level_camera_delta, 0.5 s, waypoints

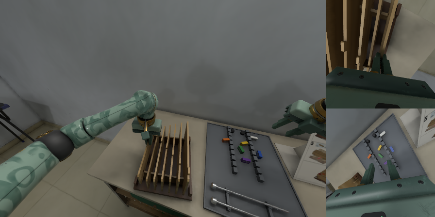R 445 325 277, 0 94 34, 77 22 -60, 36. L -65 438 302, -1 100 -8, -99 0 15, 5. Base. Head 0 39. Camera 1341, 0 63 78, 100 0 0

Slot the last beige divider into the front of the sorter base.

L500513500500500500495 B500500500
